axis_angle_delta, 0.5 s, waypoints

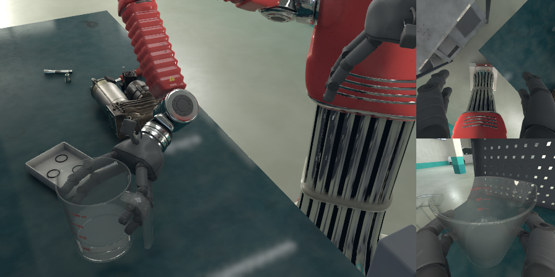R 638 -437 134, 92 -25 -31, -26 -96 0, 113, tips 18 -63 147, 18 67 147, -18 61 147, -18 -60 147. L 506 -24 353, 0 0 -100, 0 -100 0, 126, tips 18 74 147, 18 -74 147, -18 -74 147, -18 74 147. Camera 1117 -102 685, -77 -23 -59, -29 96 0

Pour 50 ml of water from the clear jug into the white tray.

right position: -0.2 -0.1 0.2; rotation: 0.31 -0.29 -0.90 0.8; gripper: 9.8; thumb: 0.0 2.6 0.2; index: 0.0 -4.5 0.1; middle: 0.0 -4.4 -0.2; ring: 0.0 4.2 -0.1
left position: 0.0 0.1 0.0; rotation: -0.51 -0.85 0.12 0.1
